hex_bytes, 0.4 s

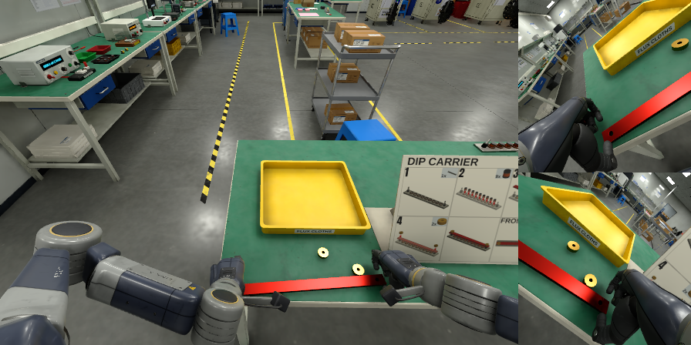R 311 599 235, 0 100 1, -6 -1 100, 23, tips 16 20 106, 16 74 108, 6 43 74, -10 41 66, -22 39 59. L -54 597 217, 0 100 3, 6 3 -100, 24, tips 16 -20 107, 17 -74 107, 6 -44 75, -10 -40 66, -22 -39 60. Base. Head 0 43. Camera 613, 0 68 73, 100 0 0

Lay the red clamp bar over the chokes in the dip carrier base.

7FB803873800800800C1B80080080080080080080080080080080080080080080080280A87E800800800C09800800800800800800800800800800800800800800800800800800800800
